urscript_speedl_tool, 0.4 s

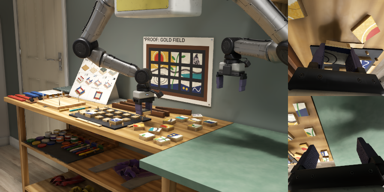R 373 228 1371, 0 100 0, 72 0 -69, 94. L 0 379 1542, 1 100 0, -78 0 -63, 49. Base. Camera 446, 0 19 98, 100 0 0

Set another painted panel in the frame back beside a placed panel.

speedl(in_tool([0.000, 0.000, 0.000, 0.00, 0.00, 0.00]), a=5) # right
rq_move(0) # right
speedl(in_tool([-0.202, 0.097, -0.001, -0.01, -0.01, 0.89]), a=5) # left
rq_move(148) # left
set_base([0.000, 0.000, 0.000])
